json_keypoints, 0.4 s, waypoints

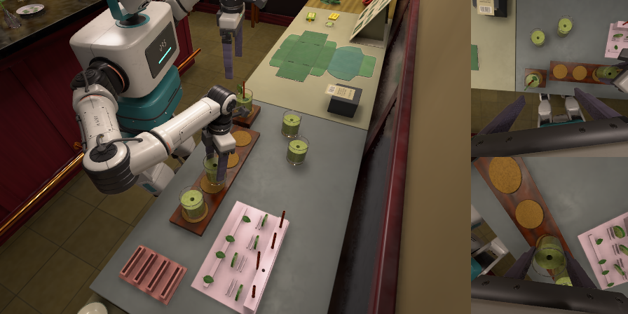R 367 -250 97, -13 -11 -99, 64 -76 0, 72. L 371 39 299, 0 0 -100, 0 -100 0, 128. Camera 563 -727 760, -16 62 -77, 97 22 -3
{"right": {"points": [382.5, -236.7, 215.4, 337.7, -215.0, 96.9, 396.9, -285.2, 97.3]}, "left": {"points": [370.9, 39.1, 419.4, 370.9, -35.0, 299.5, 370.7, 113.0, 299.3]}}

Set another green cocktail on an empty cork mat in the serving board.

{"right": {"points": [369.1, -243.4, 207.2, 326.0, -224.9, 89.1, 379.9, -289.0, 89.1]}, "left": {"points": [370.8, 39.4, 419.2, 370.9, -34.6, 299.3, 370.7, 113.4, 299.2]}}
